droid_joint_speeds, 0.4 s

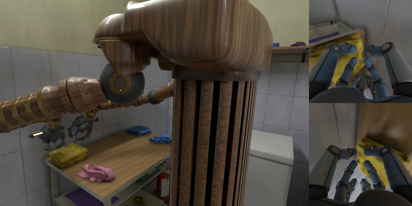R joints 34 71 -96 93 44 -61 -73, 845 -49 127, 55 18 -82, -70 64 -33, 34, tips 0 -27 179, 27 0 179, 1 27 179, -27 0 179. L joints 40 74 -100 96 46 -57 -73, 841 109 127, 55 -17 -82, 69 65 32, 34, tips 0 27 179, 27 0 179, 0 -27 179, -27 0 179. Torso joints 382. Base. Camera -287 607 592, 57 -80 -17, -81 -59 3

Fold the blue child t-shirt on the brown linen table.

[0.14, -0.02, 0.00, 0.22, -0.02, -0.11, 0.16, 0.82, 0.000, 0.000, 0.000, 0.000, 0.000, 0.000, 0.000, 0.000, 0.000, 0.000, 0.000, 0.000, 0.15, -0.01, 0.01, 0.20, 0.00, -0.08, 0.12, 0.83, 0.000, 0.000, 0.000, 0.000, 0.000, 0.000, 0.000, 0.000, 0.000, 0.000, 0.000, 0.000, 0.003, 0.000, 0.000, 0.000]
